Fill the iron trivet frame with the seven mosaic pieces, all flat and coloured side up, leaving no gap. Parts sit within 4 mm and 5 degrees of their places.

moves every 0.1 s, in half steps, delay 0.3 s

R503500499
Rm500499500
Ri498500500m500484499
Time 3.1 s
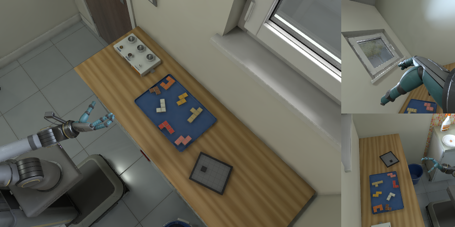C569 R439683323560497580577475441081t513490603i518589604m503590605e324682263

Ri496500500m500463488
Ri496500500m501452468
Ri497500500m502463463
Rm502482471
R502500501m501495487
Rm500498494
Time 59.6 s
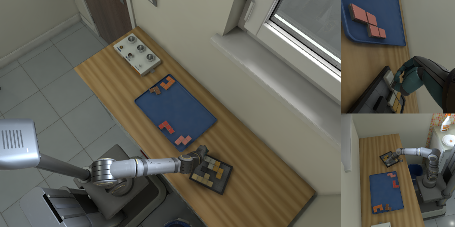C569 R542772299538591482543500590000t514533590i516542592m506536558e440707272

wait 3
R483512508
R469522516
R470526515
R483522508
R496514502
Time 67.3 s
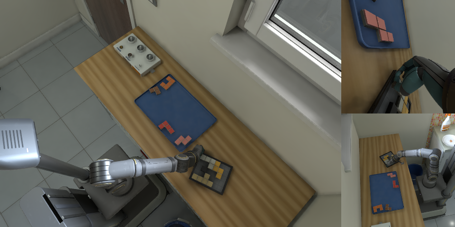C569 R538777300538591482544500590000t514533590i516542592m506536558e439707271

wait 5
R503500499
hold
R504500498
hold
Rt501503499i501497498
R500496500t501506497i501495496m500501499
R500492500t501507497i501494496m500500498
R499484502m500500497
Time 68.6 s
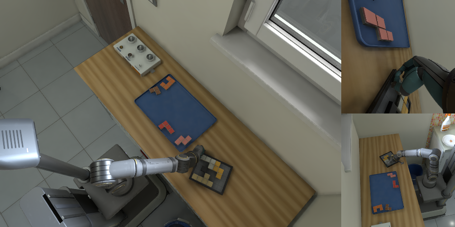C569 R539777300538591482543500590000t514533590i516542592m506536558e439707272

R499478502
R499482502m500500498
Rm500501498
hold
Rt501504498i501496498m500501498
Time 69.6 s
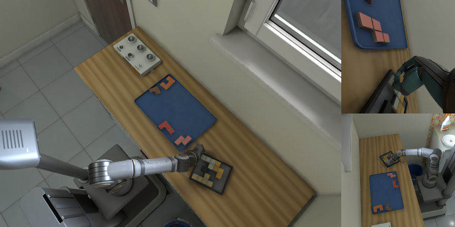C569 R538774300538591482544500590000t514533590i517542591m506538553e438707271

R485460524520516536500t498474504i496529504m500499507
R473464537528520547500
R463476550533524553500
R456488557537524555500t500497500
R451498561539526554500
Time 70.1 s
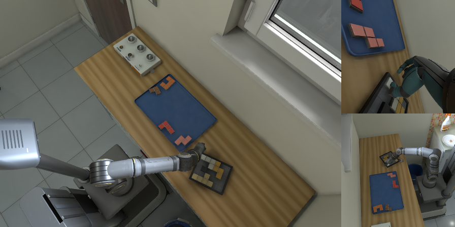C569 R536769303524596487549500587029t513511596i513568596m506536561e440707272

R453508558539524552500
R456522553540524550500
R466534540535520542500
R479538527528516531500
R490534513519510519500
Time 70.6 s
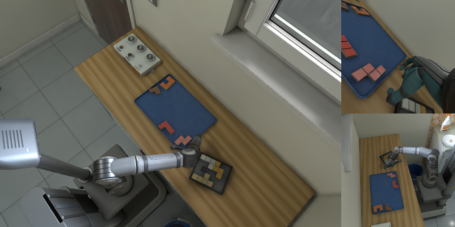C569 R526768315486598512564500577037t513505595i512574596m506536562e443708274

hold
hold
hold
hold
hold
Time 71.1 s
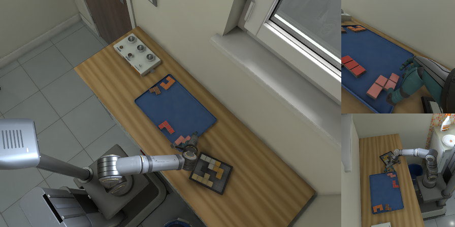C569 R521774320471591530571500571037t513505595i512574596m506536562e445708275

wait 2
R497512505499500502500
R493524508
R493530508
R497528505
R499518502
R500510500
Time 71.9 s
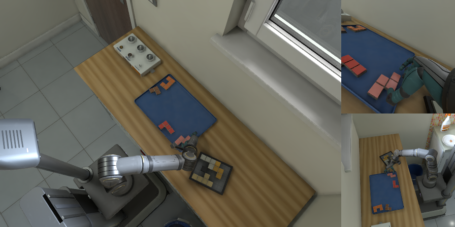C569 R521776321470591530571500571037t513505595i512574596m506536562e445708276

hold
hold
hold
Rt500502497i500497497
Rt500505495i500495495
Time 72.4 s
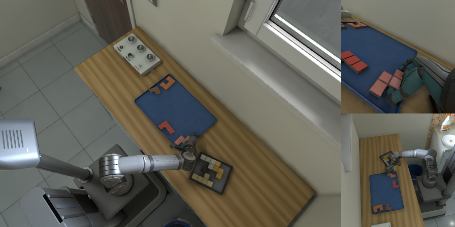C569 R520779321470591530571500571037t513505595i512574596m506536562e446708276

Ri500495496
Rt500504497i500495498
Rt501504499i501496500
Rt500503500i500499500
R502500501t500504500i500496499m500500499
Rm500500498
Rt500505499i501494498m500500497
Rt500506499i501493499
Rt500507499m500500497
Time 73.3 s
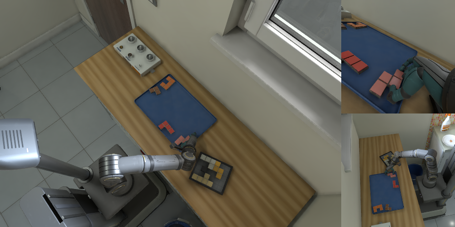C569 R520779321470591530571500571029t513511591i513568592m506536561e446708276

Ri501492498
R500498500t500508499i501491498m500500498
R500482500500502500500
R501462498500504500500t500509498i501490497m500501498
R506442490500516500500
R517434475500532500500t501511497i502489497
R535442446500548500500
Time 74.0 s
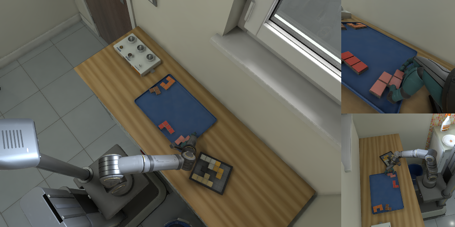C569 R520777321470591530571500570029t513511591i513568592m506537557e445708275

R552458419500560500500t500512497i502487496m500500498
R564476398500568500500
R569488390500570500500t500513497i502485496
R571496387500572500500
R571500387500572500500
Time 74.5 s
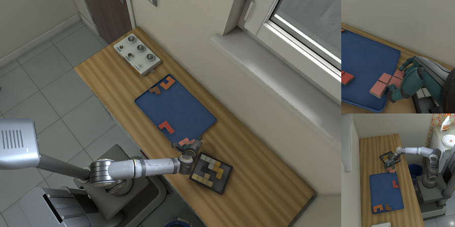C569 R528766310481591538590500543029t514512592i513569592m506538554e438707271

R571500387500572500500
R571502387498570499500
R571510391498570499500
R565520401498566499500t500514496m500500499
R549534427498556499500
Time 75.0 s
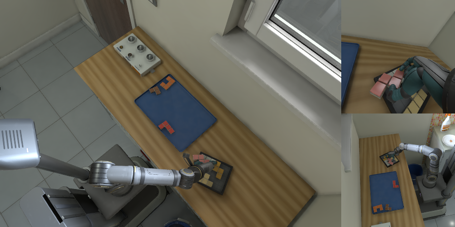C569 R543766287502591542600501493029t514512592i513568592m506537554e440707270

R529542457499540497500
R514534481498524499500
hold
R503506499500504500500
hold
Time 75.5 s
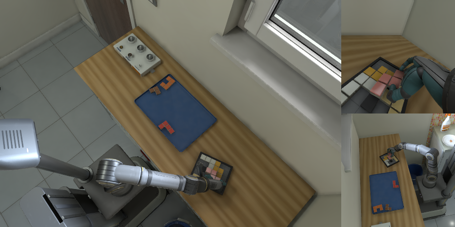C569 R553772272518591538591500458028t514512592i513569592m506537553e445708272

hold
R500500500
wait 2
R500502500509500496500
R500504500516498493500
R499504497522498490500
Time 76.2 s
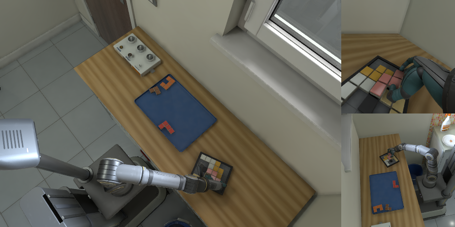C569 R553773272518591538590500457028t514512592i513569592m506537553e445708272

R499504497525498490500
R499504497526498488500
R498504499524498487500
R500506500518500490500
R500508500
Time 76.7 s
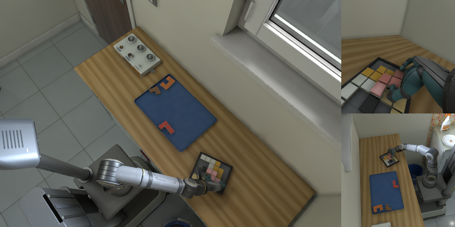C569 R553774272522584549591501458028t514512592i513569592m506537553e445708271

R502510501
R502510501
R502508501
R502506501
R502504501
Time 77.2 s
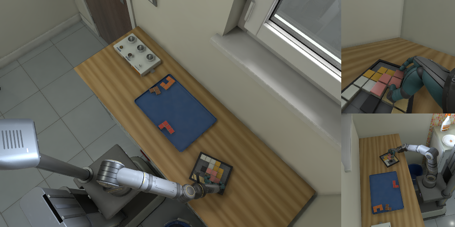C569 R553775272527578557591500458028t514512592i513569592m506537553e446708271

hold
R502502501
hold
hold
hold
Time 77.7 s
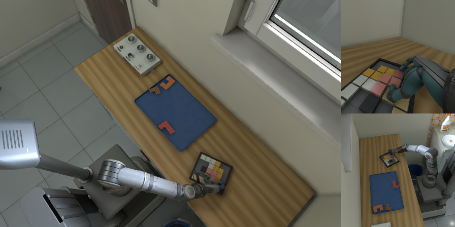C569 R553776272527578557591500458028t514512592i513569592m506537553e447708271

Rt499510497i501488497
Rt500504499i501496499
Rt500499500i500500501
R500500500t499498500i500501502
Rt500498500i500503503
Rt500496502m500499503
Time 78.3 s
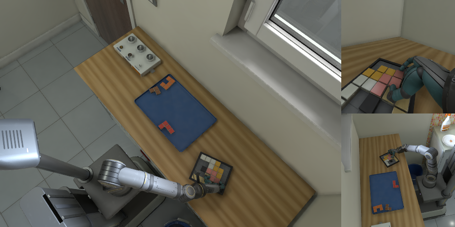C569 R553776272527578557591500458029t513512592i514569592m506537553e447708271

Ri500501500m500499505
Rt501497502
R501498503t501497501
R501480503499496502500
R500462507497490501500
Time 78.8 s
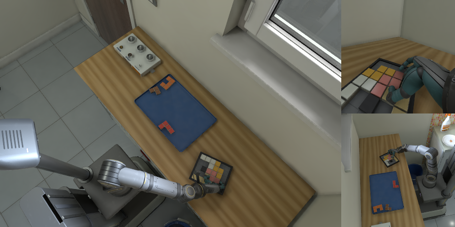C569 R553776272527578557591500458033t514508593i513571594m506536557e447708271

R492452525492478502500t498500500m500500501
R480458551485464505500m500500503
R470470580480448506500t498501499i499501500m500500503
R463482599475438506500m500500503
R459492611475432503500
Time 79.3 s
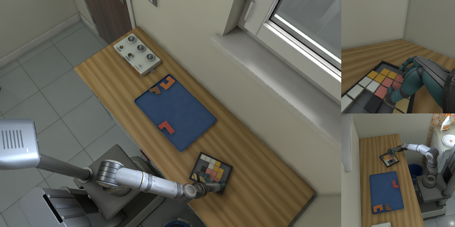C569 R551770276520580557595500468034t513507594i513571594m506536559e445708271

R455496616474430501500
R454498617473430498500
R453498616473430495500
R452498618474430493500
R452498618476430490500
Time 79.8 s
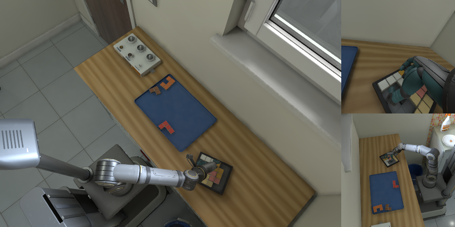C569 R542768298494590544599500514034t512507593i512572594m506536562e444708272

R452498618475432487500
R450498617477432484500
R449498619480432483500
R447498618481430481500
R448500616485430479500
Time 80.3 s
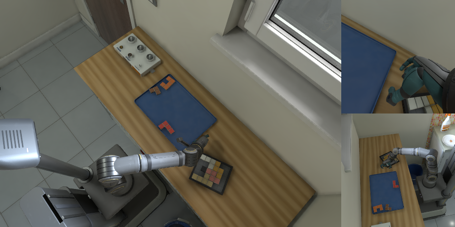C569 R531768321485597520580500560034t512507593i512572594m506536562e445708275

R448500616486430477500
R448500616488430477500
R447500615490430475500
R447500615494432475500
R446500612496432472500
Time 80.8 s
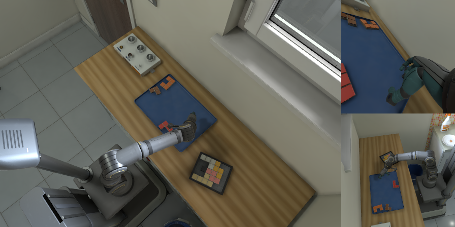C569 R521768345495600502541500591034t512507593i512572594m506536562e448709281

R446498612501432472500
R446498612502430473500
R446500612504430474500
R447500610507430474500e522526553
R448502609511430474500
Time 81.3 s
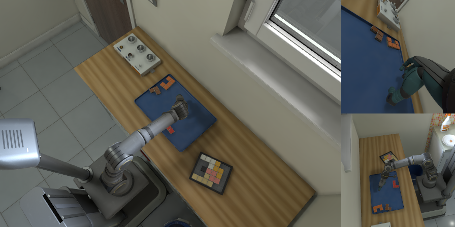C569 R510768369514599501492500600034t512507593i512572594m506536562e452712289

R449502607513432475500
R455512604515434476500
R462522597515438479500
R480534572514448485500
R494540545511462490500
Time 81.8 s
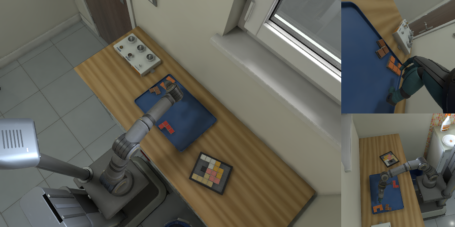C569 R500768392528594518445500584034t512507593i512572594m506536562e457719300

R502532520508478495500
hold
hold
hold
hold
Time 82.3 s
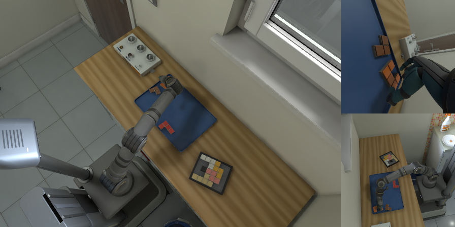C569 R497775402528590532425500567034t512507593i512572594m506536562e463726307

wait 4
R501498498
hold
hold
R503502499t501505498i501495498
R504506500
R505510503
R505510503t500504499i500497499
R505510503501500498500t500504499i500497499
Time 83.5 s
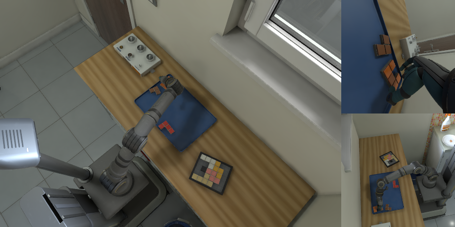C569 R497775402528590532425500566029t513511592i513568592m506536562e463726307

R505510503i500496499
R503514502t500501500i500498500
R502516501i500498500
R501512498t500505499i501494498m500500499
R501506498t500501500i500499500m500500501
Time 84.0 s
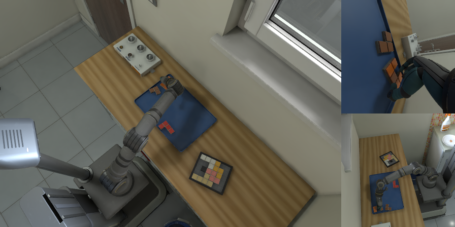C569 R498778403529590533425500566022t513515590i513564591m506536562e464727307

Rt501504499i501495499m500500499
Rt501499500i500502501m500500501
hold
Rt500498501
Rt500504501i500496501
hold
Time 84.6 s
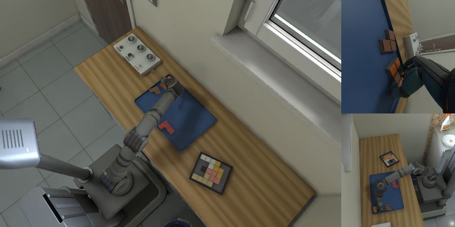C569 R498779403529590533425500566018t514517590i514561591m506536562e464727307

hold
Rt500503500i500495500
Ri501495500
Rt500502500i500497500
Rt500501499i500497498m500500499
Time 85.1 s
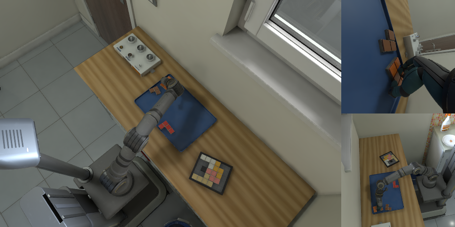C569 R498779403529590533425500566013t514521591i514557592m506536562e464727307

Rt501505497i501494496m500500498
Rt501508496i502491495m500500497
hold
R501490498i502491496m500500497
R501472498500502500500t500505498i501493498m500500497
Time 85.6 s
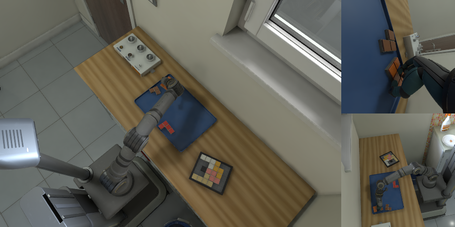C569 R498779403529590533425500566011t514522591i515555591m506536561e464727307

R503452495500512500500t500504498i500494498
R504436486500528500500m500500497
R510438464500544500500
R518448436500560500500t500505498i501493497m500500497
R527464409500570500500t500506497i501492496
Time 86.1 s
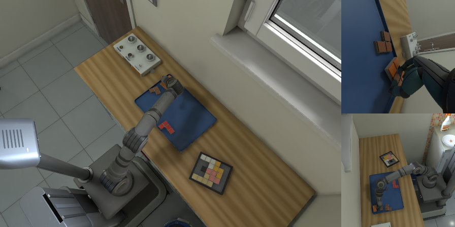C569 R499773402531590531429500571011t515522591i514555592m506536557e462725306

R531480395500574500500t500507497i501491496m500501498
R533490389500576500500t500508496i502490495
R535496388500576500500t500509496i502489495
R535498388500576500500
R535500388500574500500
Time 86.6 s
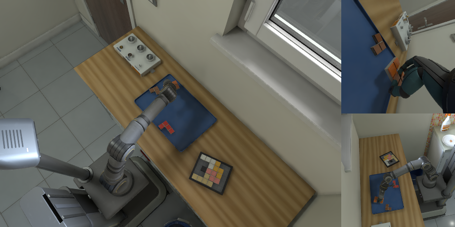C569 R504766385542590513470500595011t515522591i514555592m506537553e449712292

R537500389500574500500
R537498389500576500500
R539498390500576500500
R540498388500576500500
R540498388500576500500
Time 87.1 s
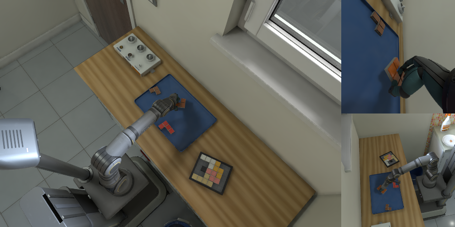C569 R511766361542590490523500597012t515522591i514555592m506537553e439708280

R540498388497578501500
R540498388497578501500
R542498388498578499500
R541498387498576499500
R542498385498576499500
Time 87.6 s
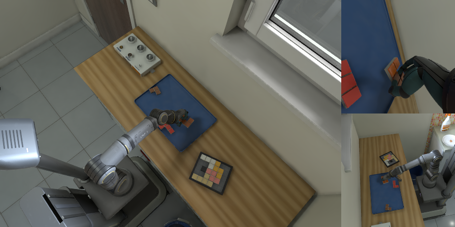C569 R518766337530591470570500571012t514522591i514555592m506537553e436707274

R542500385497578501500
R542500385497578501500
R542498385498576499500
R542498385498576499500
R541504387498574499500
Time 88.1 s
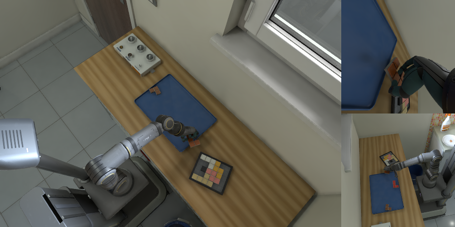C569 R526766313510591459597500524012t514522591i514555592m506537553e438707275

R539514390500574500500
R532528409500566500500
R521540438500554500500
R513538468497536501500
R506524487
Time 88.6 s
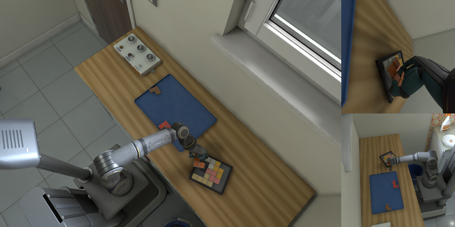C569 R533768290488591460596500471012t514522591i514555592m506537553e445708280

hold
hold
hold
hold
hold
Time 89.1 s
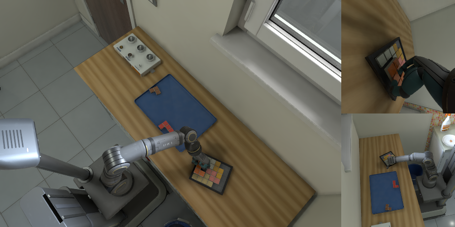C569 R535773286481590461590500457012t514522591i514555592m506537553e449710283

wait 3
R502500501
hold
hold
R502504501504500498500
R502506501508498495500
R500510500
R500512500
R502512501
R503510499
hold
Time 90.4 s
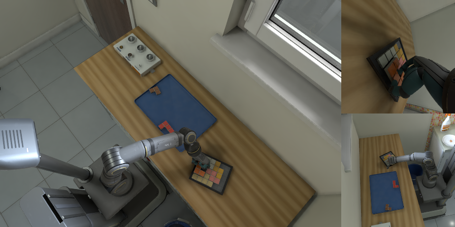C569 R535775287483592464590499457012t514522591i514555592m506537553e448710283

R504504498
R503504499
R503504499
hold
hold
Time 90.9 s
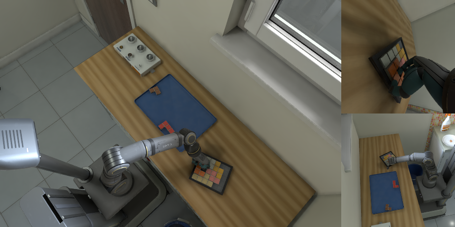C569 R535777287483592464590500457012t514522591i514555592m506537553e449710283

Rt500507497i502492496
Rt500503499i501497499
Rt500499500i500501500
Rt500498500
Rt500497500i499503500
Ri499504500
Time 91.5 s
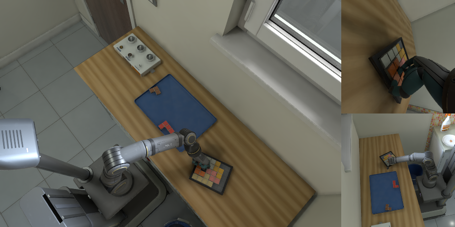C569 R535777286484592464590499457012t514522591i515555592m506537553e449710283

Rt499494500i499508500m500500501
Rt499497499i499508500m500499505
Ri499507500m500499506
Ri499505500m500499506
R500496500m500500505
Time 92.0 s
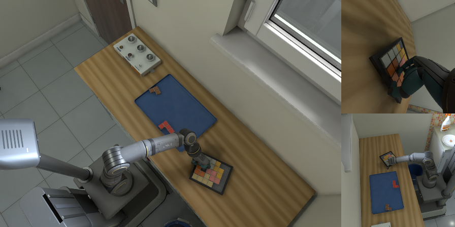C569 R535777287484592464590499457019t514517591i514560591m506537554e449710283

R499476502503498499500
R495452509505494499500i500499500
R479442539512486496500i500497500
R458446573519480493500
R441464600524474491500
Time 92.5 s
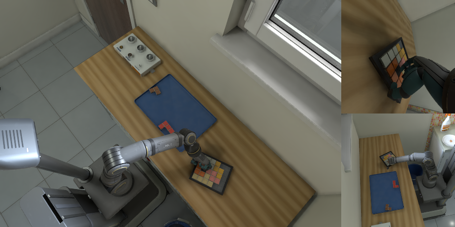C569 R535775287484592464591500458022t513516590i513566591m506536562e448709282

R434482612526472492500i500499500
R433494618527472493500i500499500
R432498620526472495500
R433498621528472496500
R432498620528472496500
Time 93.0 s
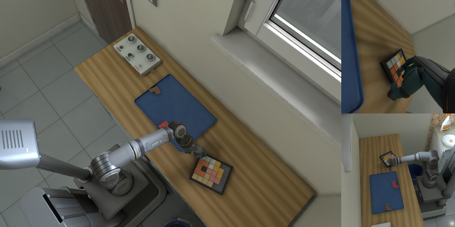C569 R526767304494597476596499473021t513516590i514563591m506536562e438707275

R433498621530472497500
R433500618529470499500
R434500619528470501500
R434500619528470501500
R434500619528472503500
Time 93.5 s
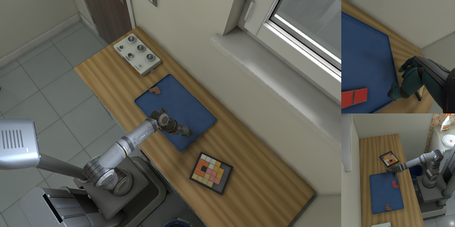C569 R512767330500600495600499493020t513517590i514562591m506536562e434707272

R434500619528472503500
R434500619529470506500
R436500620529470506500
R436500620529470506500
R436502620528472508500
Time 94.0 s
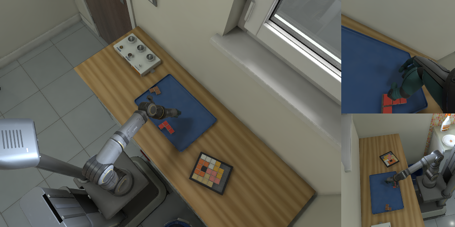C569 R498767355498599515599500514020t513517590i514562591m506536562e435707275

R436506620527472509500
R439514615527472509500
R453532593523476509500
R468546565519480507500
R484538535
